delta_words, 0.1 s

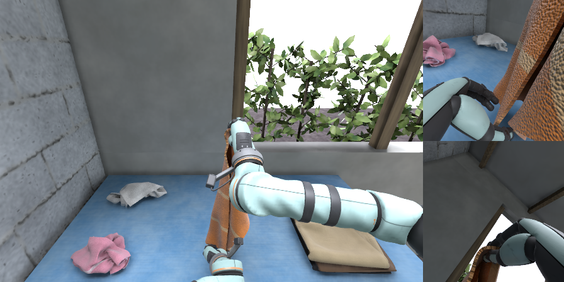R 54 200 494, -9 25 96, 4 -97 26, 0, tips 13 38 105, 19 43 106, 3 41 105. L 32 639 468, 43 66 62, 89 -17 -43, 40, tips 13 -12 105, 18 -66 105, 4 -64 106. Base. Head 0 24. Camera 1546, 0 43 90, 100 0 0

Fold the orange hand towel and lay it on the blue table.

R right 0 tipaway 0t506541471i495470481m502485491 L left 4 away 4 close 7t500496500i500505500m500502500 B500500500
